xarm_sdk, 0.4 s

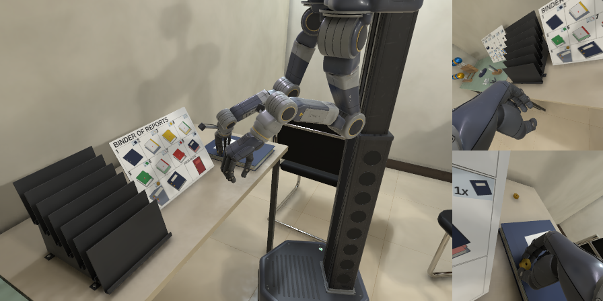R 459 -206 45, 0 0 -100, 25 -97 0, 16, tips 17 31 124, 21 63 125, 4 62 125, -13 58 121, -28 60 109. L 343 301 241, 0 0 -100, -97 -26 0, 20, tips 15 -29 124, 21 -64 126, 4 -64 125, -12 -65 122, -28 -67 109. Base. Camera 296 1095 739, 9 -88 -47, -100 -10 -1
right.set_servo_cartesian([458.8, -206.4, 45.0, -180.0, -0.1, 14.6])
right.set_gripper_position(146)
right.move_thumb(17.0, 30.8, 123.9)
right.move_index(21.0, 62.6, 125.2)
right.move_middle(4.0, 62.0, 125.0)
right.move_ring(-12.7, 57.5, 121.5)
right.move_little(-28.0, 59.6, 109.3)
left.set_servo_cartesian([342.7, 300.9, 241.1, 179.9, 0.0, -74.9])
left.set_gripper_position(177)
left.move_thumb(15.1, -29.4, 124.2)
left.move_index(21.0, -64.2, 125.5)
left.move_middle(4.1, -64.5, 125.3)
left.move_ring(-12.5, -65.0, 121.7)
left.move_little(-27.6, -67.2, 109.2)
base.move(0.0, 0.0, 0.0)

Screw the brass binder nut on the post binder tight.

right.set_servo_cartesian([459.6, -205.2, 45.4, -179.9, 0.0, 18.0])
right.set_gripper_position(187)
right.move_thumb(16.0, 28.2, 123.9)
right.move_index(21.9, 65.3, 124.9)
right.move_middle(4.0, 65.5, 125.2)
right.move_ring(-12.7, 60.5, 121.5)
right.move_little(-28.0, 62.6, 109.3)
left.set_servo_cartesian([342.8, 301.2, 241.0, 179.9, 0.0, -74.9])
left.set_gripper_position(172)
left.move_thumb(15.1, -29.8, 124.4)
left.move_index(21.0, -64.7, 125.5)
left.move_middle(4.1, -64.0, 125.5)
left.move_little(-27.6, -67.1, 109.1)
base.move(0.0, -0.1, 0.0)
